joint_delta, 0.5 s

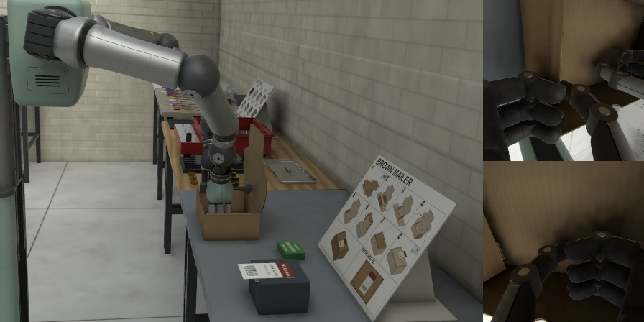R joints 80 21 -119 88 -41 -2 -114, 497 -28 820, 1 29 -96, -1 -96 -29, 0, tips 0 2 144, 23 11 108, 0 11 108, -23 11 108. L joints 82 37 -119 95 -32 8 -124, 501 81 863, 0 -50 -87, -1 -87 50, 0, tips 0 0 145, 23 -9 104, 0 -9 104, -23 -9 104. Torso joints 829. Base. Camera 251 -1653 1415, 18 95 -24, 98 -17 5

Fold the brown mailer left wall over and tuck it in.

R489493494482505501493501t500492506i500500501m500499501r500500501 L547361476469327426614500t500496499i500496507m500497508r500496508 T498 B500500499
